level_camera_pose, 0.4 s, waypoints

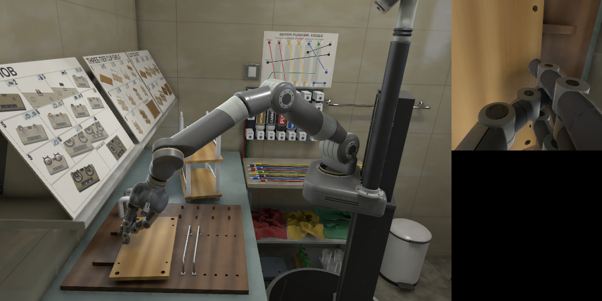R -266 562 810, -40 92 -1, -92 -40 -2, 0, tips 0 18 173, 30 11 189, 0 36 192, -30 11 189. Camera 647, 1 33 94, 100 -3 0
R434640453460592499408460498000t500500500i500500500m500500500r500500500

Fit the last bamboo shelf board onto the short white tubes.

R444639453488599500401488500000t500520485i500501500m500490498
